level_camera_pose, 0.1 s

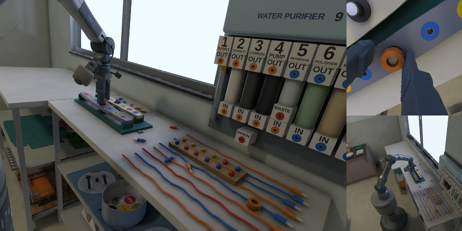R -297 285 887, 0 100 0, -9 0 -100, 45. Base. Camera 1197, 5 33 94, 99 -15 0
R426571472500600500491500400045 B500500500

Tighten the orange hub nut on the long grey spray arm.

R426571472500600500494500400020
